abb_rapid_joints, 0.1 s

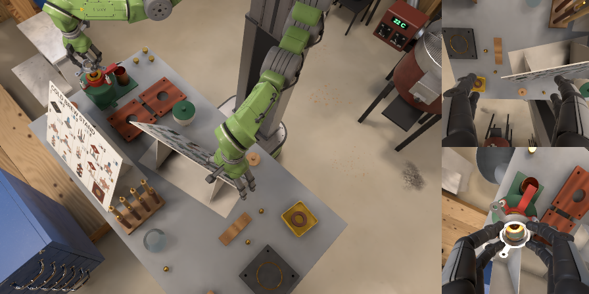R joints 23 17 32 60 127 139 -15, 543 -389 217, -1 1 -100, -49 87 1, 35, tips 20 -25 146, 18 25 146, -18 25 146, -18 -26 146. L joints 18 -9 85 37 120 147 -167, 503 331 313, 0 0 -100, 0 -100 0, 126, tips 18 74 147, 18 -74 147, -18 -74 147, -18 74 147. Torso joints 830. Base. Camera 764 528 1188, -32 -29 -90, -71 70 3
T_ROB_R: MoveAbsJ [22.7,16.7,31.7,59.7,127.2,138.9,-15.0], vmax, fine, tool0;
T_ROB_R: g_MoveTo 34.6;
T_ROB_R: Set_thumb [19.5,-25.4,145.6];
T_ROB_R: Set_index [18.4,25.2,145.7];
T_ROB_R: Set_middle [-18.4,24.9,145.7];
T_ROB_R: Set_ring [-18.4,-26.2,145.8];
T_ROB_L: MoveAbsJ [17.7,-9.2,84.6,37.1,120.3,147.4,-167.4], vmax, fine, tool0;
T_ROB_L: g_MoveTo 126.1;
T_ROB_L: Set_thumb [18.4,74.0,146.6];
T_ROB_L: Set_index [18.4,-74.1,146.5];
T_ROB_L: Set_middle [-18.4,-74.1,146.5];
T_ROB_L: Set_ring [-18.4,74.1,146.5];
Set_torso [829.7];
Set_base [0.0,0.0,0.0];

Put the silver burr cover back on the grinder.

T_ROB_R: MoveAbsJ [22.7,17.4,29.4,60.1,129.5,135.6,-13.1], vmax, fine, tool0;
T_ROB_R: g_MoveTo 19.7;
T_ROB_R: Set_thumb [18.7,-10.6,141.0];
T_ROB_R: Set_index [18.4,2.2,137.9];
T_ROB_R: Set_middle [-18.4,2.5,137.8];
T_ROB_R: Set_ring [-18.4,-2.6,137.3];
T_ROB_L: MoveAbsJ [17.7,-9.3,84.7,37.1,120.2,147.5,-167.5], vmax, fine, tool0;
Set_base [0.0,-0.1,0.0];
